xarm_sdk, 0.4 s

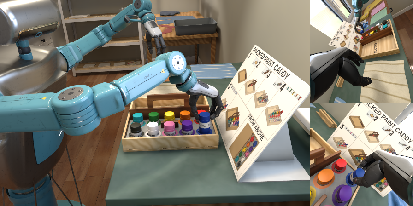R 715 13 104, -1 12 -99, 96 28 2, 29, tips 15 23 124, 21 65 126, 4 67 125. L 493 412 204, 0 0 -100, -68 73 0, 54, tips 15 -12 124, 22 -81 126, 4 -81 126. Base. Camera 719 -767 518, -19 89 -42, 98 17 -7
right.set_servo_cartesian([715.3, 12.7, 104.3, 178.7, -6.6, 106.3])
right.set_gripper_position(253)
right.move_thumb(15.1, 22.8, 124.3)
right.move_index(21.4, 65.3, 125.7)
right.move_middle(4.1, 67.3, 125.1)
left.set_servo_cartesian([492.7, 412.3, 203.8, 179.8, 0.1, -136.9])
left.set_gripper_position(474)
left.move_thumb(14.8, -12.5, 124.5)
left.move_index(21.6, -81.1, 125.5)
left.move_middle(3.8, -81.0, 125.7)
base.move(0.0, 0.0, 0.0)

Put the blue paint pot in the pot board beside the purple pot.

right.set_servo_cartesian([715.2, 12.1, 93.9, 178.7, -6.6, 106.3])
right.set_gripper_position(123)
right.move_thumb(17.7, 40.5, 119.5)
right.move_index(20.6, 53.4, 122.0)
right.move_middle(3.9, 62.6, 123.3)
left.set_gripper_position(477)
left.move_thumb(14.8, -12.2, 124.5)
left.move_index(21.5, -80.4, 125.5)
left.move_middle(3.8, -80.6, 125.7)
